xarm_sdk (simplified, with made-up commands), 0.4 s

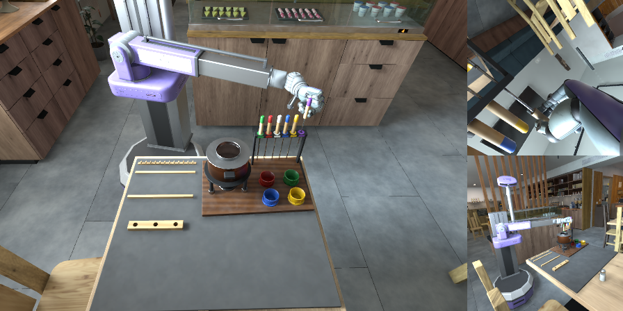R 361 819 286, 95 -27 13, 27 96 5, 9, tips 14 30 122, 24 54 121, 6 55 124, -8 28 68, -18 29 63. Base. Camera 1148 677 841, -68 -10 -72, -18 98 3
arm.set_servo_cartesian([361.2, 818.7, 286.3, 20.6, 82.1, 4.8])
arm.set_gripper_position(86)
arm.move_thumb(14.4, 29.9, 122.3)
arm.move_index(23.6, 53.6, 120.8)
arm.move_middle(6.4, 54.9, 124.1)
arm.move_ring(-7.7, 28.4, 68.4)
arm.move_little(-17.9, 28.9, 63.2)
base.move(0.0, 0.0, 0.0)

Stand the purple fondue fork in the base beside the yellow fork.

arm.set_servo_cartesian([361.6, 818.8, 222.9, 20.3, 82.3, 4.5])
arm.set_gripper_position(0)
arm.move_thumb(16.8, 47.9, 116.2)
arm.move_index(21.8, 45.9, 118.2)
arm.move_middle(5.8, 47.9, 121.1)
arm.move_ring(-8.0, 28.4, 67.2)
arm.move_little(-16.9, 29.2, 64.5)
base.move(-0.1, 0.1, 0.0)
